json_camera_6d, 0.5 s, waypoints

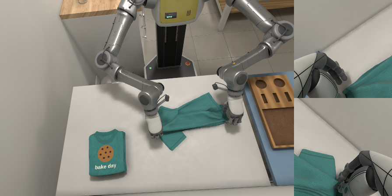R 58 176 911, 8 44 89, 17 87 -45, 0, tips 19 50 131, 25 61 135, 7 57 134, -11 54 132. L 417 95 910, 8 44 89, -18 -87 45, 41, tips 14 -22 134, 24 -79 135, 6 -79 135, -11 -80 131. Base. Camera 938, -8 -44 -89
{"right": {"position": [0.058, 0.176, 0.911], "rotation": [0.982, -0.191, 0.008, 0.174, 0.875, -0.452], "gripper": 0.000, "thumb": [0.019, 0.050, 0.131], "index": [0.025, 0.061, 0.135], "middle": [0.007, 0.057, 0.134], "ring": [-0.011, 0.054, 0.132]}, "left": {"position": [0.417, 0.095, 0.910], "rotation": [-0.981, 0.196, -0.011, -0.180, -0.875, 0.450], "gripper": 0.041, "thumb": [0.014, -0.022, 0.134], "index": [0.024, -0.079, 0.135], "middle": [0.006, -0.079, 0.135], "ring": [-0.011, -0.080, 0.131]}, "base": [0.000, 0.000, 0.000]}

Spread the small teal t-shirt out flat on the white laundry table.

{"right": {"position": [0.059, 0.177, 0.911], "rotation": [0.982, -0.190, 0.008, 0.173, 0.876, -0.450], "gripper": 0.000, "thumb": [0.023, 0.084, 0.111], "index": [0.020, 0.036, 0.123], "middle": [0.006, 0.047, 0.128], "ring": [-0.011, 0.055, 0.132]}, "left": {"position": [0.397, 0.065, 0.926], "rotation": [-0.976, 0.216, -0.013, -0.199, -0.870, 0.452], "gripper": 0.041, "thumb": [0.014, -0.022, 0.134], "index": [0.024, -0.079, 0.135], "middle": [0.006, -0.079, 0.135], "ring": [-0.011, -0.079, 0.131]}, "base": [0.000, 0.000, 0.000]}
